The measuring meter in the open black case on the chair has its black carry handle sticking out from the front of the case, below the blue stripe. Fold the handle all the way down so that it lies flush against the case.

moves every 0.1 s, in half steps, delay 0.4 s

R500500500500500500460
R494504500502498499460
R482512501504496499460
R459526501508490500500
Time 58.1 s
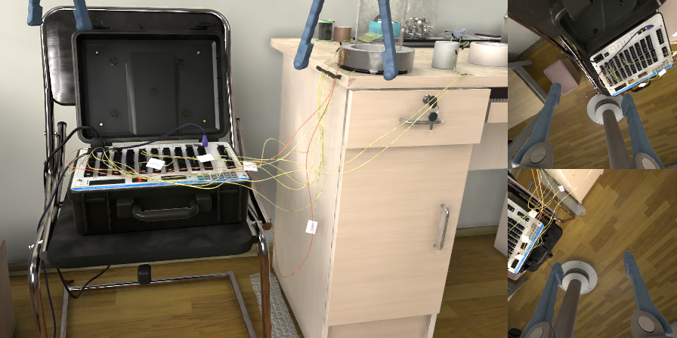C520 R538533438500600500588500453124e537474355 L405527511500600500589500454124e342474457

R435542503514484498460
R414558505520478497460
R400568506524474498460
R392574508526472497460
R389576509526470497460
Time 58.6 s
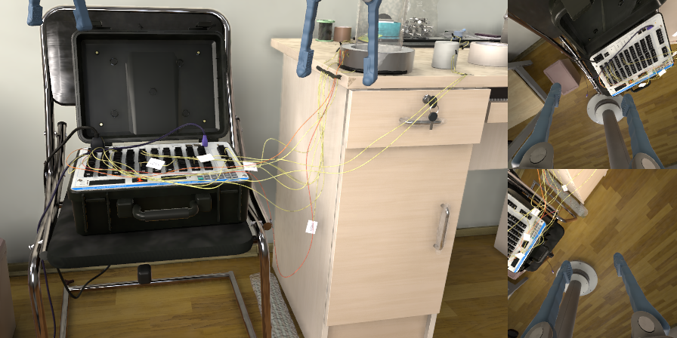C520 R534535438500600503590501457084e537475353 L405527511500600500589500454124e342474457

R389578511526470497460
R392580513526470497460
R393584517526472497460
R395586518526472497460
R396588522526470497500
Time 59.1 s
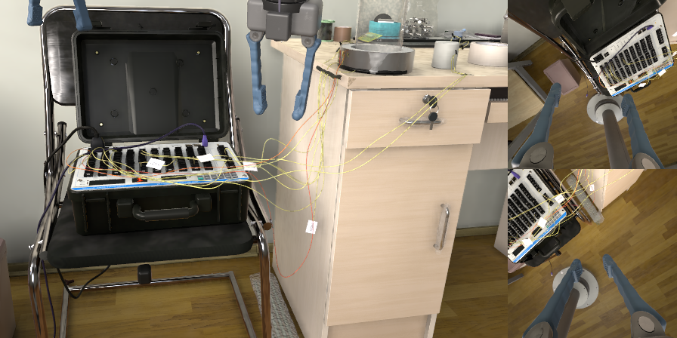C520 R512550440501598520597504476044e531487346 L405527511500600500589500454124e342474457

R400588523526470497500
R403590526526470497500
R408592529526472497500
R418588533526474497500
R429582529522476498500
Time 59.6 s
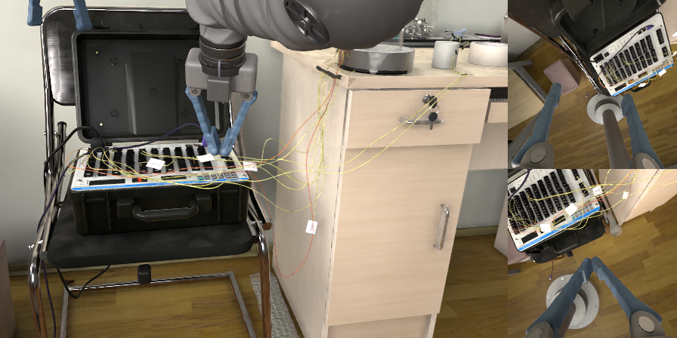C520 R489569443496592538600505498000e520499340 L405527511500600500589500454124e342474457

R447566525518482499500
R463548518512486499500
R480528512508492500500
R491512506
hold
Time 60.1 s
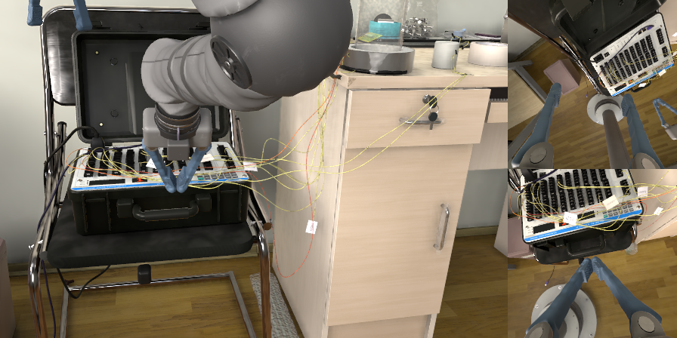C520 R471587450489584552598501519000e508507341 L405527511500600500589500454124e342474457

R500502500
hold
hold
R499504504
R497512513
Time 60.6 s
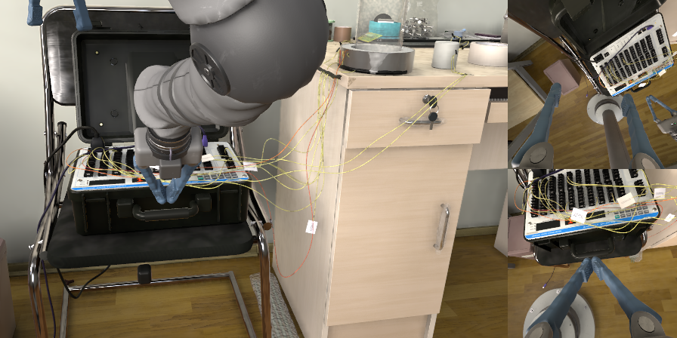C520 R467592452486582556597500524000e504509342 L405527511500600500589500454124e342474457

R496522522
R493530529
R492538531
R493542529
R496548522
R497550513
R499550513
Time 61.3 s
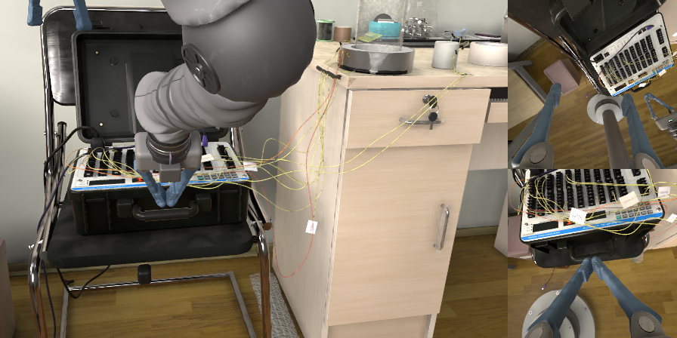C520 R466595455486582556597500524000e502510346 L405527511500600500589500454124e342474457

R495546518
R493538529
R492530533
R492520533
R493514529
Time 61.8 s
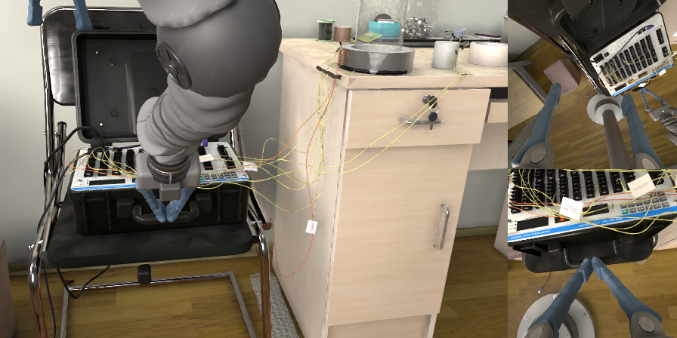C520 R465606459486582556597500524000e496511353 L405527511500600500589500453124e342474457

R494510522
R495508514
R496506507
hold
R499504504
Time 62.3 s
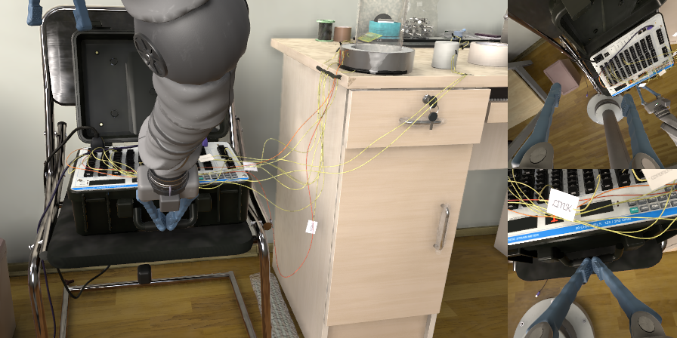C520 R464612465486582556597500524000e490510362 L405527511500600500589500454124e342474457

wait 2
R499502502
R499488496
R503470487500500500540
R508442467500500500540
R514420446500500500540
R517408431500500500540
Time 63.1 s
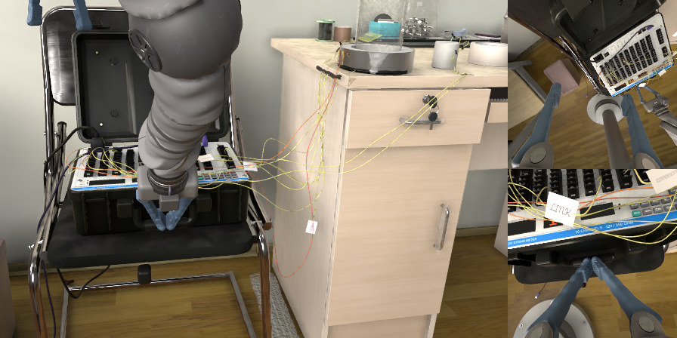C520 R464613466486582556597500524000e488510364 L405527511500600500589500454124e342474457

R518408427500500500540
R515426434500500500540
R511446449500500500540
R506470469500500500540
R505486486500500500540
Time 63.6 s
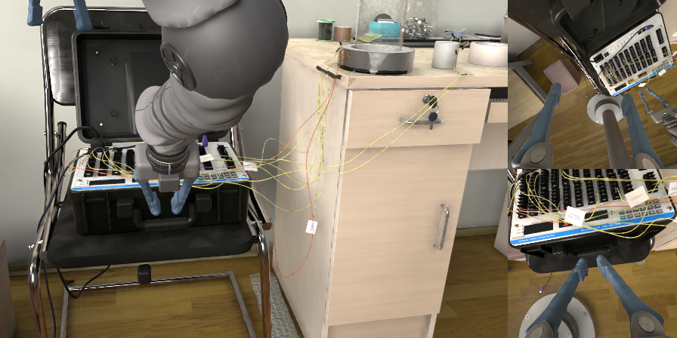C520 R466599457486582556597500523034e498511351 L405527511500600500589500454124e342474457

R501496496500500500540
R500500500500500500527
hold
hold
R500500500
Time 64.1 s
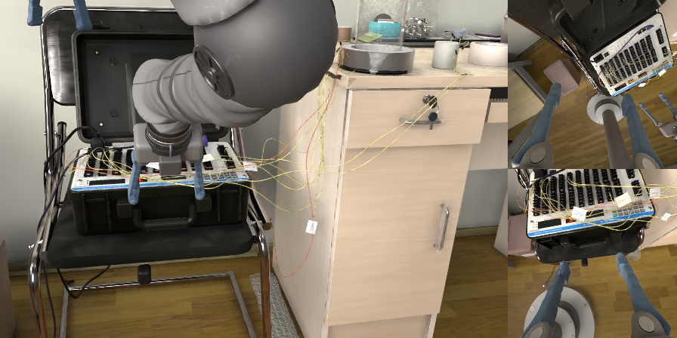C520 R468590449487582556597500523110e505509339 L405527511500600500589500454124e342474457

hold
hold
hold
hold
hold
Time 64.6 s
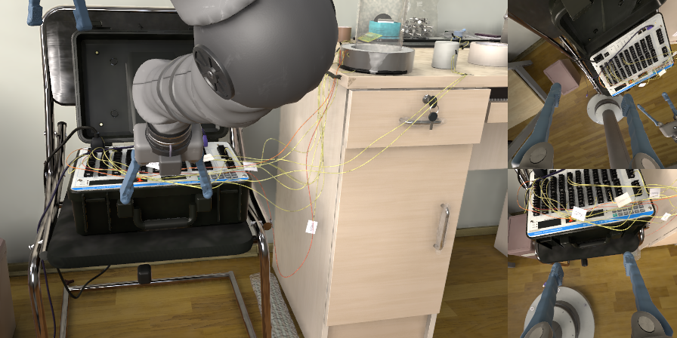C520 R468590449487582556597500523124e505509339 L405527511500600500589500454124e342474457

hold
hold
hold
hold
hold
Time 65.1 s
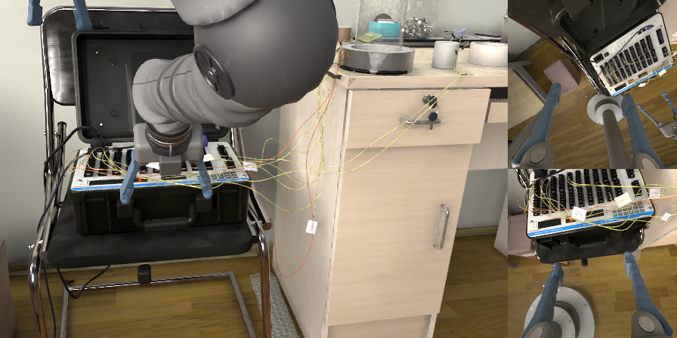C520 R468590449487582556597500523124e505509339 L405527511500600500589500454124e342474457

done
